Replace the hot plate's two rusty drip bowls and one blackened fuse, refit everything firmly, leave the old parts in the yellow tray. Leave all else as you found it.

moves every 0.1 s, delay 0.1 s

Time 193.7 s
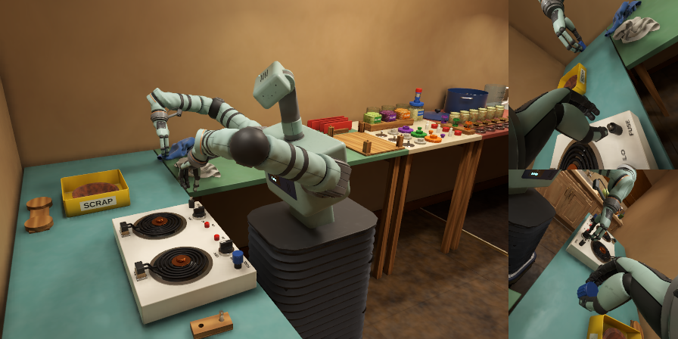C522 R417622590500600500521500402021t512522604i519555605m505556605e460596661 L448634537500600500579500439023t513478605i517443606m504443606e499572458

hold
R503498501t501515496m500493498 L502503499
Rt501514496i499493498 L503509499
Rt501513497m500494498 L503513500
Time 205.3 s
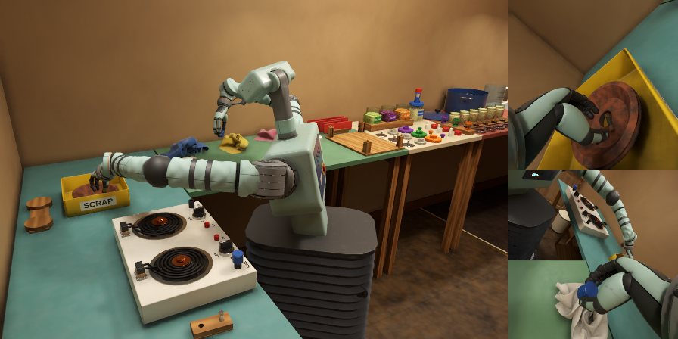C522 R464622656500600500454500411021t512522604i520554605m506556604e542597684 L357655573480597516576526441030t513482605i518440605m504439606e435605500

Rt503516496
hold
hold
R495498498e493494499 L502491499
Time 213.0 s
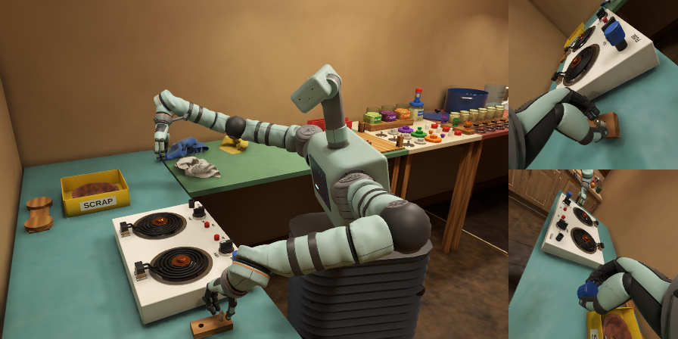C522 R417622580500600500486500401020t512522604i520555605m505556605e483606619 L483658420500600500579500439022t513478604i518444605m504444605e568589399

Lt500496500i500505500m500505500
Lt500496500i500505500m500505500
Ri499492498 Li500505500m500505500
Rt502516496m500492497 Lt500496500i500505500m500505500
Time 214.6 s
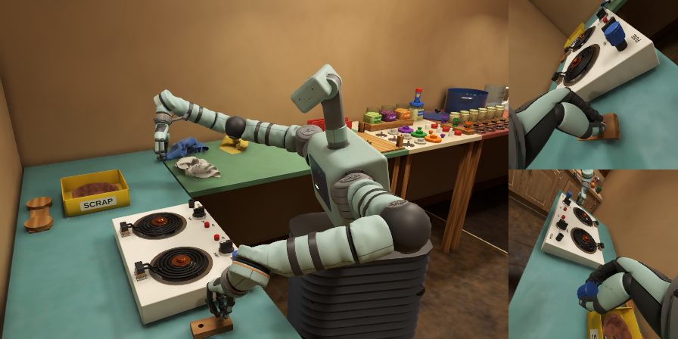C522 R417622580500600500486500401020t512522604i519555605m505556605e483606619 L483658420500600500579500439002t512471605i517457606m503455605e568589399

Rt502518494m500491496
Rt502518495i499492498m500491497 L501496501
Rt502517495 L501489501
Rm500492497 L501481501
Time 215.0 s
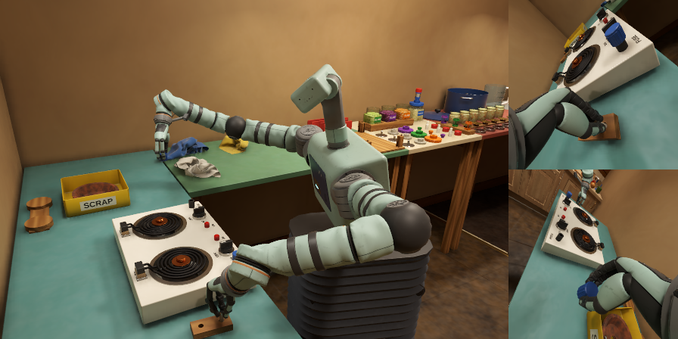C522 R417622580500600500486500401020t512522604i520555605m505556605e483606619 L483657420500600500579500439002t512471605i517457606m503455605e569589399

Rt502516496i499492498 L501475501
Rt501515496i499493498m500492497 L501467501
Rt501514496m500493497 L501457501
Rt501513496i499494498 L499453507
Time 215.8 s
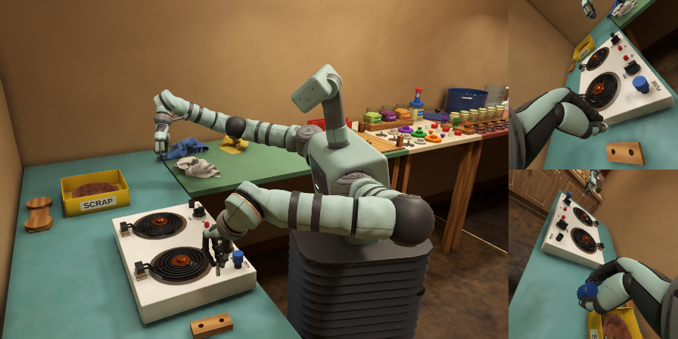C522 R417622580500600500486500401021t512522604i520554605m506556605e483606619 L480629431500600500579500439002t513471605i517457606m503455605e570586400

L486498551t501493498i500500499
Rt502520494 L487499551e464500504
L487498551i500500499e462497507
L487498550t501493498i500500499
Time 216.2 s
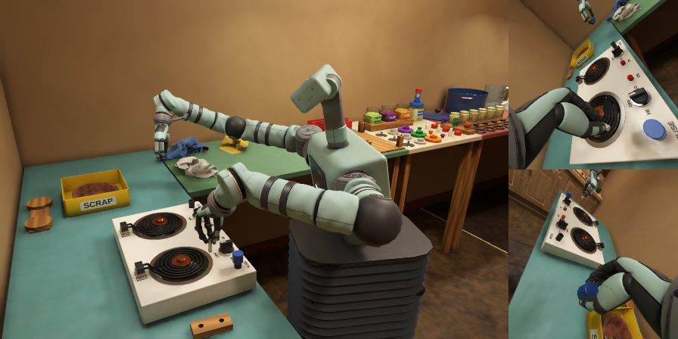C522 R417622580500600500486500401020t513522604i519555605m505555604e483606619 L472628456500600500579500439002t513470605i518457606m503455606e552586402

Rt502518494m500491496 L487499550t501492498
L487499551
Rt501517495i499492498m500492497 L487498551t500493498
L487499550
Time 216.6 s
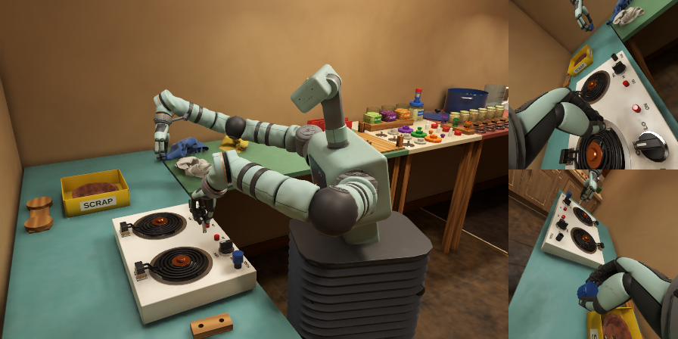C522 R417622580500600500486500401020t513522604i519555605m505555604e483606619 L467628476501600500579499439000t515469605i517459605m503455606e538585407

L487499550
Rt501516495 L487498550e461493533
L487498550t498494498
Rt501515496i499493498 L487499550
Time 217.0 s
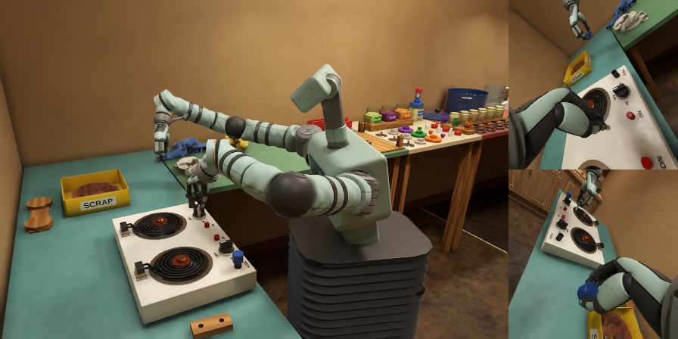C522 R417622580500600500486500401020t512522604i520555605m505555604e483605619 L460628498501600500579499438000t515469605i517459605m503455606e520583419

Ri499492498 L486499549
Rt501516495 L486498549
L486499549
L487501547
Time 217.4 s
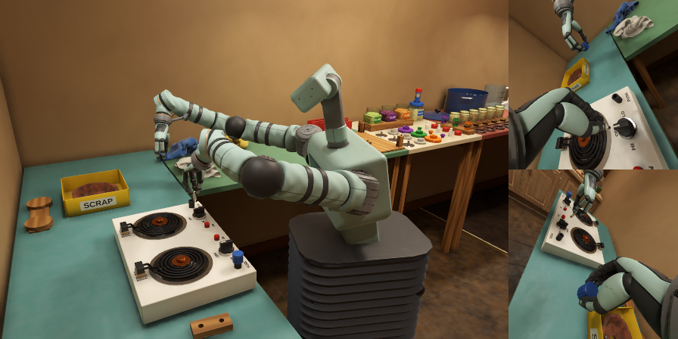C522 R417622580500600500486500401020t512522604i520555605m505555604e483605619 L454628521501600500579499438000t514469605i517459605m503454606e506581437

L488505543
L491510532
L496513516
L499512503
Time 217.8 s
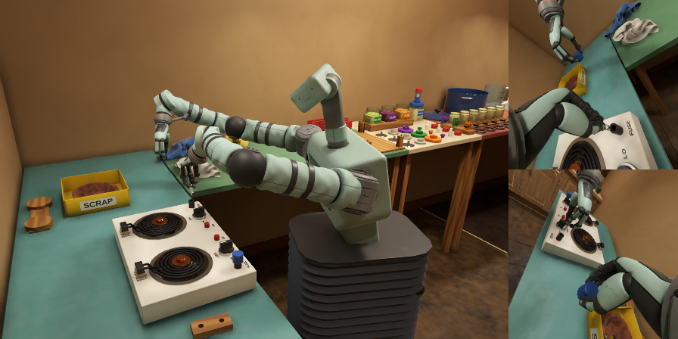C522 R417622580500600500486500401020t512522604i520555605m505555604e483605619 L449633538500600500579499439000t514469605i517459605m503454606e497584455

Lt498495498i500497500
L501500498i500497500
hold
hold
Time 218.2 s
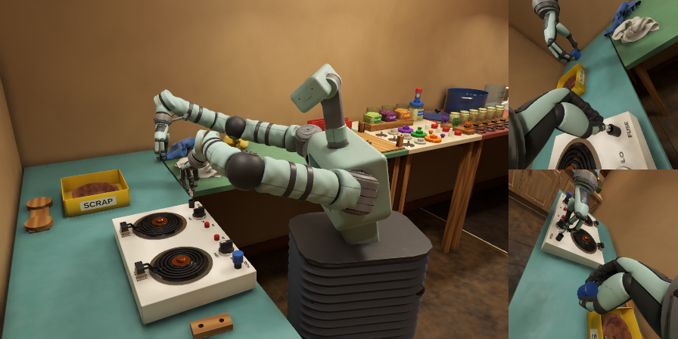C522 R417622580500600500486500401020t512522604i520555605m505555604e483605619 L449635538500600500579500439000t513469605i517459605m503454606e497585455

hold
hold
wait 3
L502498498
hold
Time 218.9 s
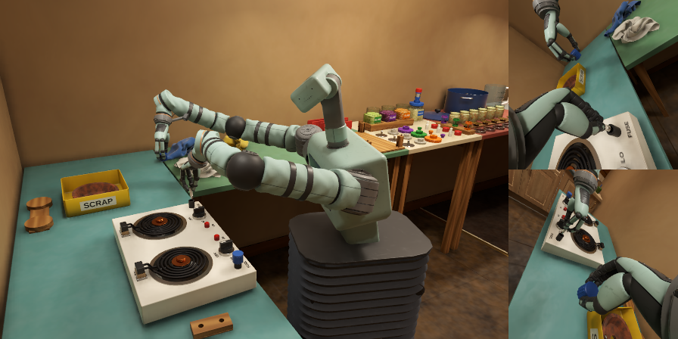C522 R417622580500600500486500401020t512522604i520555605m505555604e483605619 L448635538500600500579500439000t513469604i517459605m503454606e497585455

L502499498
hold
hold
hold
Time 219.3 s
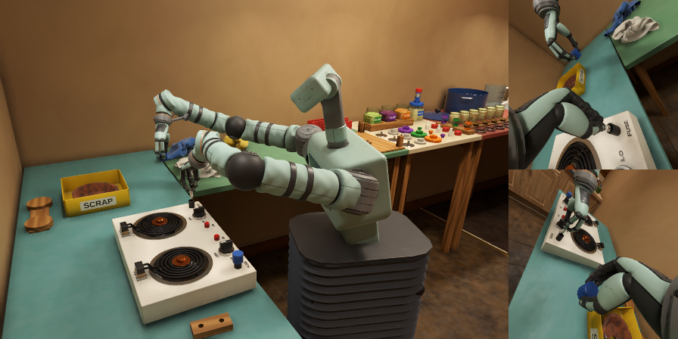C522 R417622580500600500486500401020t512522604i520555605m505555604e483605619 L449635538500600500579500439000t513469604i517459605m503454606e497585455

L501498499500500501500
L502499499501500502500
L502500498502500502500
L502500498503500502500
L502499498502500503500
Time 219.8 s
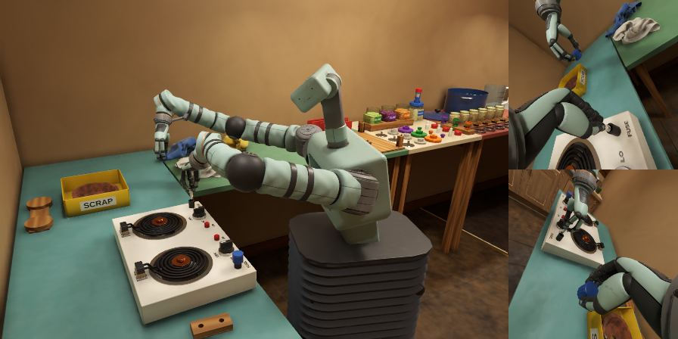C522 R417622580500600500486500401020t512522604i520555605m505555604e483605619 L449635537497600503579504439000t513469604i517459605m503454606e497586453

L501499498502500503500
L502500499502500502500
L502500499502500502500
L502500499502500502500
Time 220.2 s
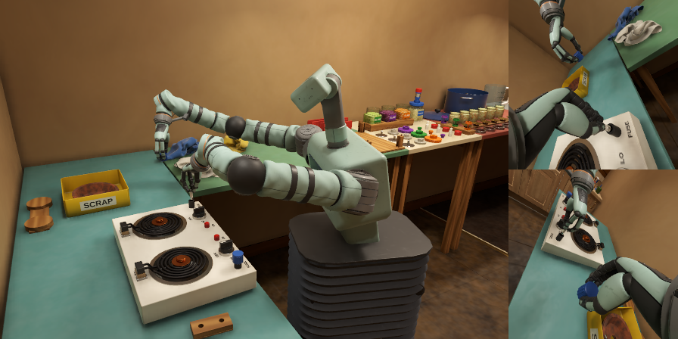C522 R417622580500600500486500401020t512522604i520555605m505555604e483605619 L449636537494600505579508439000t513469604i517459605m503454606e497587452

L502500498503500502500
L502500498502500502500
L501501498501500502500
L501503499
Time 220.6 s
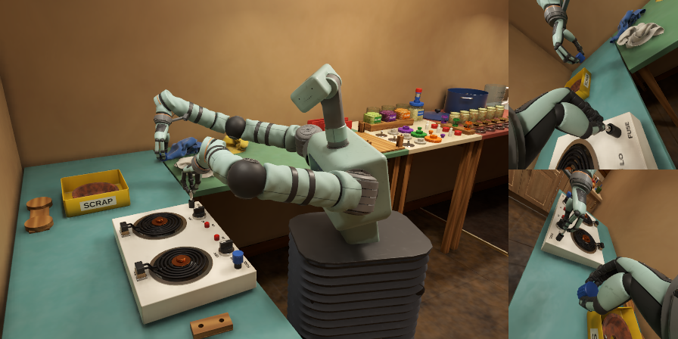C522 R417622580500600500486500401020t512522604i520555605m505555604e483605619 L449637537491599508578512439001t513469604i517459605m503454606e498588449

L502503500e499502501
L502502500e500500500
hold
hold
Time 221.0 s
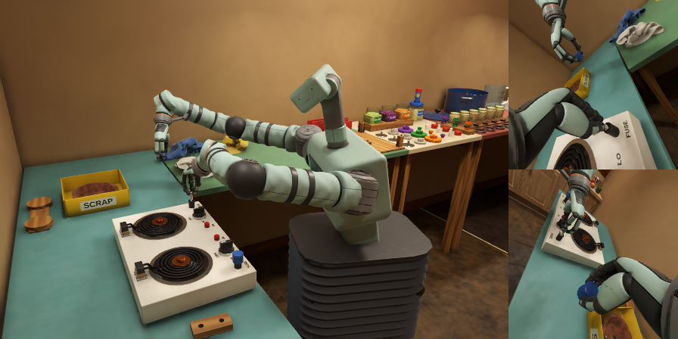C522 R417622580500600500486500401020t512522604i520555605m505555604e483605619 L449638537490599508578513439001t513469604i517458605m503454606e498588450

hold
hold
L501503499
L502509499
L502511499
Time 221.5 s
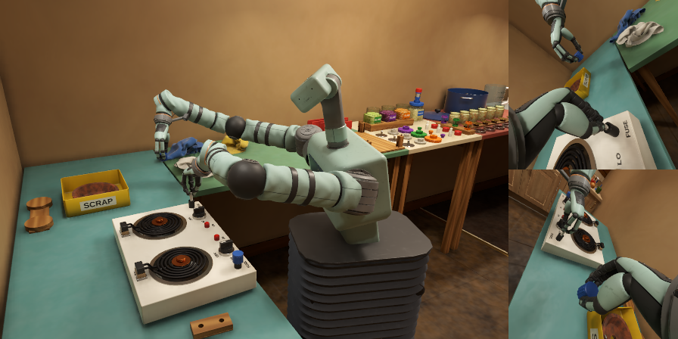C522 R417622580500600500486500401020t512522604i520555605m505555604e483605619 L449640537490599508578513439001t513469604i517458605m503454606e497590450

L502509499
L502505499
hold
Lt498495499i500499500m501506498
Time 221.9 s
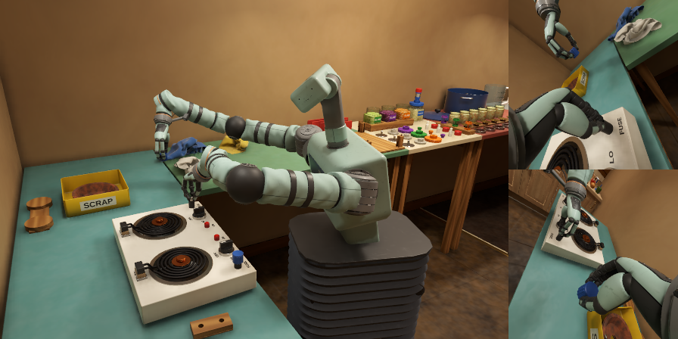C522 R417622580500600500486500401020t512522604i520555605m505555604e483605619 L449643537490599508578513439001t513469604i517458606m503454606e497591450

Li500500499m501506497
hold
Lt498495498i500499500
Rt502516496i498491497m501493498
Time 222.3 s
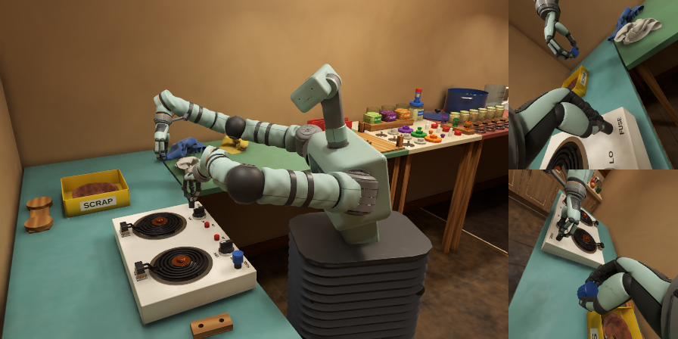C522 R417622580500600500486500401020t512522604i520555605m505555604e483605619 L449643537490599508578513439000t513469605i517459605m504453606e497591450

hold
Lt498496499m500505498
L501500498t499499499i500499500m500502499
Rt502515496i499493498 Lt500501500m500499500
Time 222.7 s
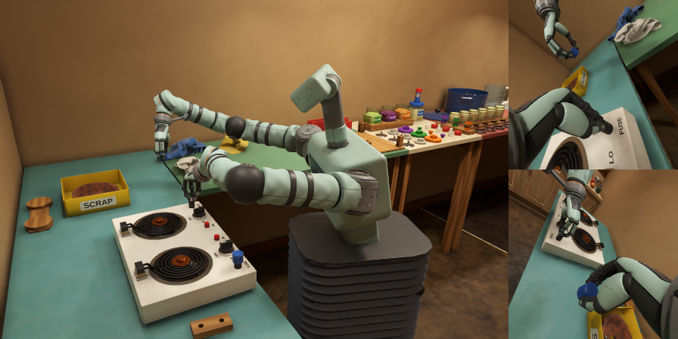C522 R417622580500600500486500401021t512522604i519554605m506556605e483605619 L449643537490599508578513439000t513469604i517459605m503453606e497591450

Lt500501500i500498501m500498500
Lt500502500i500497501m500498500
L501500498t500503500i500496501m500497500
R502499498 L501499498t500506500i500492500m500494500
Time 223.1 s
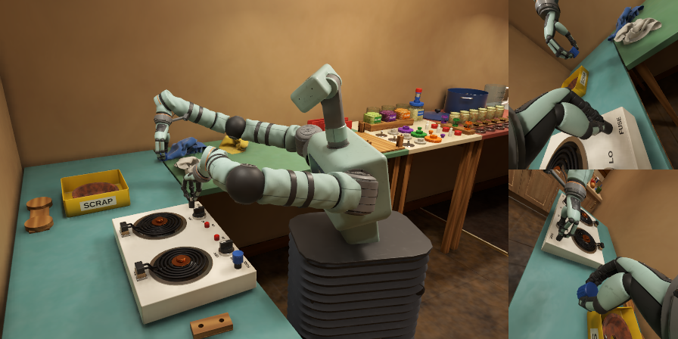C522 R417622580500600500486500401021t513522604i519554605m506556605e483605619 L449643537490599508578513439004t513471604i517457606m503452606e497591450

R504500493500498500500 L501492499t500510500i500480500m500489500
R507500486500494500500t501516495 L501483500t500507500i500479498
R511502475500490500500 L502473500t500502500i500489498m500496500
R515504466500486500500 L503465498i500501499m500501499
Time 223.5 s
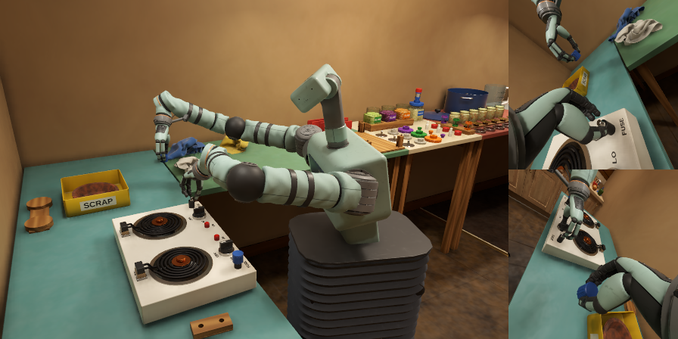C522 R418623577500600500491500400021t513522604i519554605m506556605e483606618 L449640537490599508578513439024t513479604i517441606m503442606e497590450

R517504461500484500500t502518495i499491497m499491497 L503460490500502500500i500505501m500502500
R518505459500483500500t502520494i499490497m499491496 L504461480500504500500
R518506457500483500500m499490496 L507475465499506499500
R518505457500483500500 L509491453498508498500
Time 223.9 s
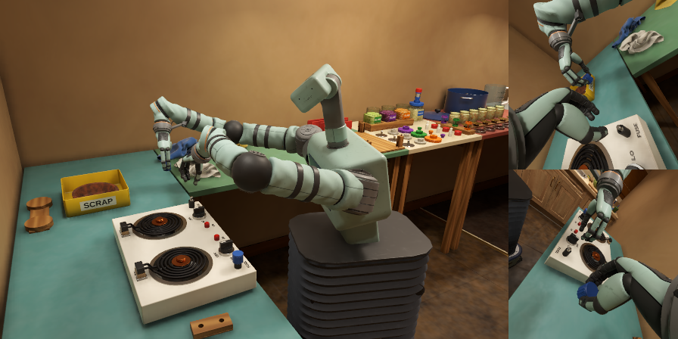C522 R425625561500600500514500401021t513522604i519554605m506556605e480609611 L450624533491599509576513437023t513478604i517442605m503443605e501582446

R518505458500482500500t502521493 L509497448497509498500
R517505459500482500500 L509499447497509498500
R517505461500484500500 L509500447497509497500
R516504464500486500500t502520494 L510499448497509497500
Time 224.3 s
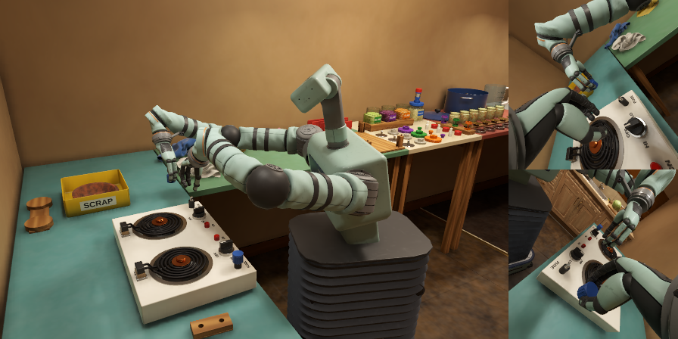C522 R433629540500600500543500410020t513522604i519554605m505556605e477610595 L454622508494600506567508426022t513478604i517443606m503443606e513586425

R512503474500489500500t501514497i499493498m500493498 L509499448497509498500
R509502484500493500500t501513497 L509500448497509498500e524506475
R505500493499497500500i499494498m500494498 L509500451497509498500
R502499499499499500500t501513497 L508499456497508498500
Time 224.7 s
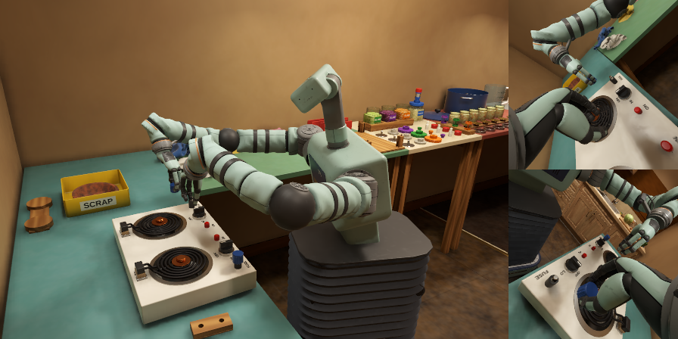C522 R437631530500600501555500417021t512521605i519554605m506556605e477610589 L457622488497600503557504418022t513478604i517443606m503443606e522588415

Rt501512497i499495499m500495498 L506499467498506498500
L504499478498504498500
L502499490
L501499498
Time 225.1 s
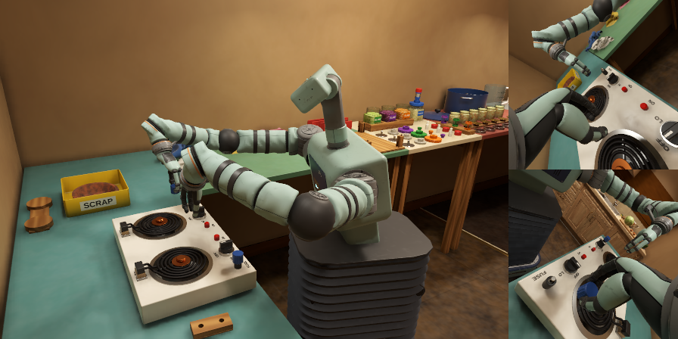C522 R437631529500600500556500417021t512521605i519555605m506556605e477610588 L460622472500600500549500413022t513478604i517443606m503443606e529590410

Ri500494498
hold
hold
Rm499494497 L501499501
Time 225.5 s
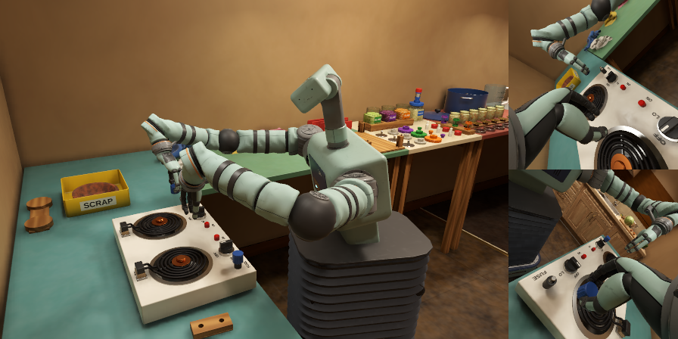C522 R437631530500600500556500417021t512521604i520554605m506556605e477610588 L460622472500600500549500413022t513478604i517443606m503443606e529590410

Rt501513496m499493497
Rt502514496i499494498 L501499503
Rt502516496i498493498m500492498 L501499503
Rt502519494i498491497m500491497
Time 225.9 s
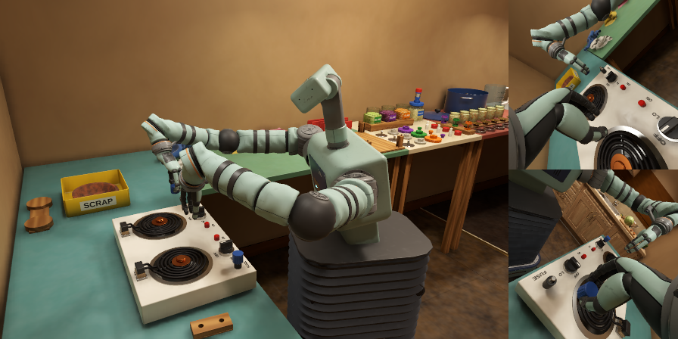C522 R437631530500600500556500417021t513522604i520555605m505556605e477610588 L460623472500600500549500413022t513478604i517443606m503443606e529590410

Rt502520494
Rt502519494
Rt502518494 B499500500
B492497500
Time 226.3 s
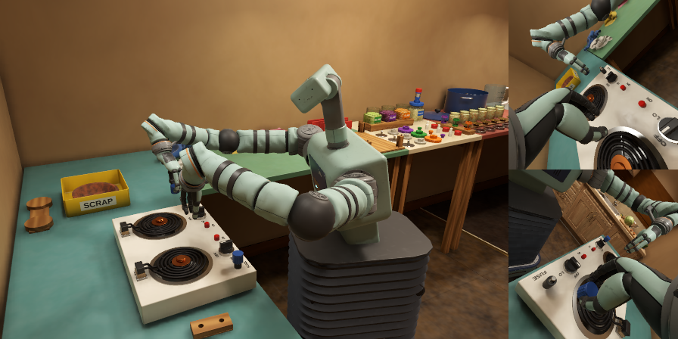C522 R437631530500600500556500417020t513522604i520554605m505556605e477610588 L460623472500600500549500413022t513478604i517443606m503443606e529590410

Rt501517495i499492498 B481491500
R505496504500500501500 B472487499
B471487499
Rt501516496m500492497 B481492499
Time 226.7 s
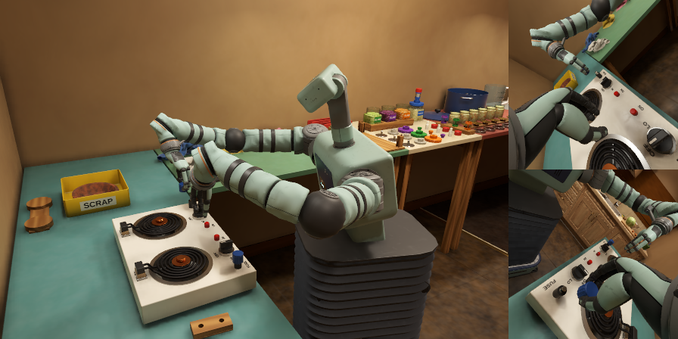C522 R445631535500600500556500417020t513522604i520555605m505556605e484610593 L468623477500600500549500413022t513478604i517443606m503443606e536590414

R499501498t501515496
Rt501514496i499493498m500493497
hold
hold
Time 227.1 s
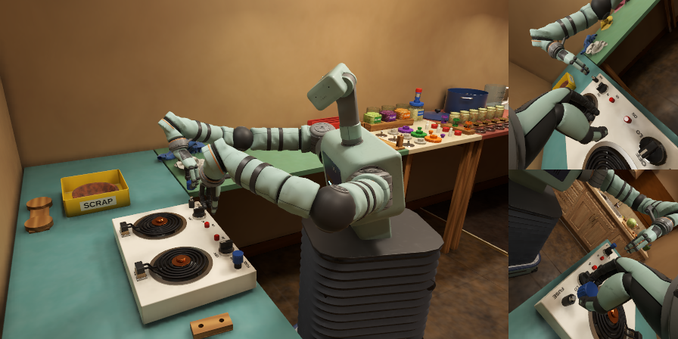C522 R447632536501600500556500417021t513522604i520554605m505556605e488610594 L469624478501600500549500413022t513478604i517443606m503443606e539590417

L508493504
hold
hold
Rt501516496
